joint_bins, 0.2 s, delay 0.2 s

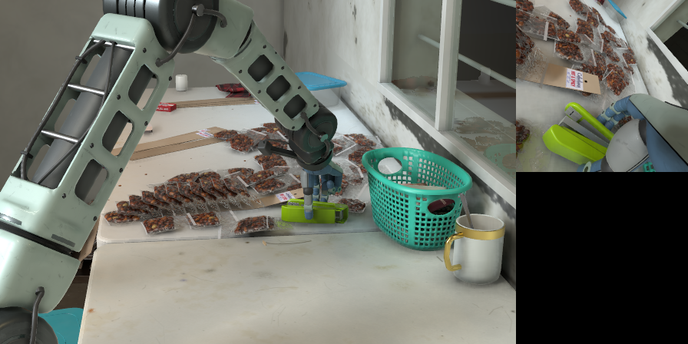R joints -44 35 4 93 26 18 -39, 741 508 26, 0 0 -100, 45 89 0, 52, tips 13 7 105, 20 72 106, 6 72 105, -8 34 53, -18 33 48. Camera 475 -950 562, 11 95 -30, 99 -11 0

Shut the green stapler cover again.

127 127 127 128 128 129 129 178 128 128 128 128 128 128 128 128 128 128 127 128 128 128 128
